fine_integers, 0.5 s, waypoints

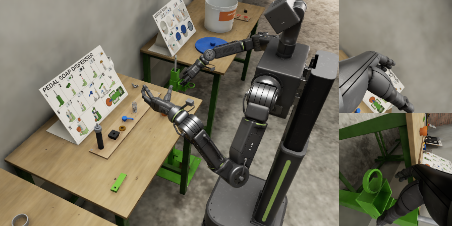R 556 -239 825, 60 -1 -80, 1 100 0, 81, tips 13 -10 103, 20 89 104, 5 89 105, -9 34 55, -18 32 49. L 429 366 1221, 55 -82 16, -83 -56 -6, 81, tips 13 10 103, 18 -89 104, 3 -89 105, -11 -90 102, -24 -88 86. Base. Camera -2 1195 1934, 31 -68 -67, -90 -44 3
55605,-23853,82517,139,24979,-99,8060,1305,-992,10337,2022,8872,10443,488,8908,10548,-852,3443,5490,-1791,3220,4930,42852,36619,122143,14602,-8414,17761,8060,1263,1029,10332,1775,-8900,10427,334,-8949,10526,-1056,-9013,10209,-2365,-8788,8574,0,0,0

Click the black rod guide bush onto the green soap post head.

51384,-14821,92064,7612,25513,2974,8060,1302,-1018,10387,1947,8970,10426,482,8904,10547,-855,3365,5543,-1786,3319,5019,42862,36625,122139,14616,-8413,17756,8060,1263,1029,10332,1775,-8898,10428,334,-8947,10526,-1057,-9014,10208,-2365,-8787,8574,1,-4,-3
